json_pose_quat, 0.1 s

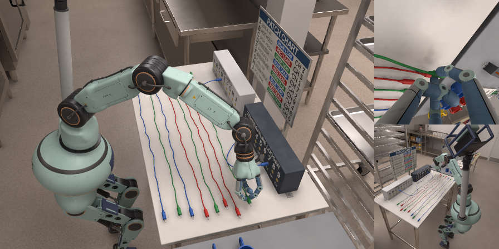R 504 -441 53, 2 -42 -91, 2 -91 42, 17, tips 0 28 102, 11 1 143, -11 1 143. Base. Camera 131 -1050 1037, 18 71 -68, 97 -24 0
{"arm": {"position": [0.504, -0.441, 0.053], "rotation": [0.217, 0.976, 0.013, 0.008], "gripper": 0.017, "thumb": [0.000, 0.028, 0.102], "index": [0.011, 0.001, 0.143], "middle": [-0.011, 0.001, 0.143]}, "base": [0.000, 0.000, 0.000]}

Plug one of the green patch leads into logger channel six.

{"arm": {"position": [0.506, -0.435, 0.082], "rotation": [0.217, 0.975, 0.054, 0.017], "gripper": 0.002, "index": [-0.007, 0.000, 0.132], "middle": [0.006, -0.002, 0.133]}}
